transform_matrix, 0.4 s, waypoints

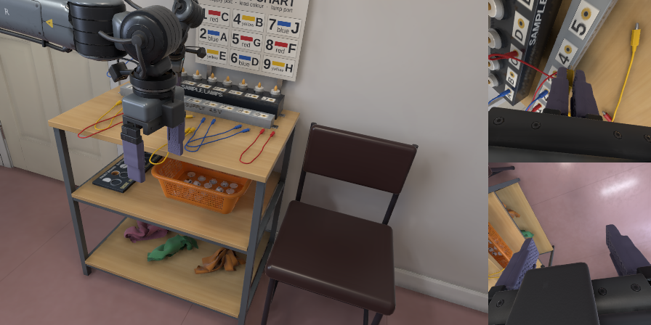R 524 -105 233, 0 0 -100, 0 -100 0, 94. L 126 500 120, -24 41 -88, 38 -80 -48, 11. Base. Camera 869 -522 564, -34 78 -52, 89 45 9
right matrix: 1.000 0.000 0.000 0.524 0.000 -1.000 -0.001 -0.105 0.000 0.001 -1.000 0.233; gripper: 0.094
left matrix: 0.895 0.375 -0.243 0.126 0.445 -0.796 0.411 0.500 -0.039 -0.476 -0.879 0.120; gripper: 0.011
base: 0.000 0.000 0.000

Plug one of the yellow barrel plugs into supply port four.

left matrix: 0.910 -0.110 -0.400 0.124 0.010 -0.959 0.285 0.523 -0.415 -0.263 -0.871 0.122; gripper: 0.000
